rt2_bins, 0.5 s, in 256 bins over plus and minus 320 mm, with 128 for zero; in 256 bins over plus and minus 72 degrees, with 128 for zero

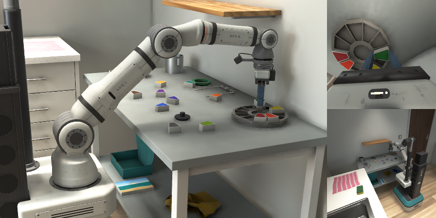R 731 -31 50, 1 0 -100, 56 83 0, 43. Base. Camera -192 -1280 498, 38 87 -31, 92 -40 1

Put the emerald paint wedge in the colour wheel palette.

0 128 128 123 128 128 128 169 128 128 128
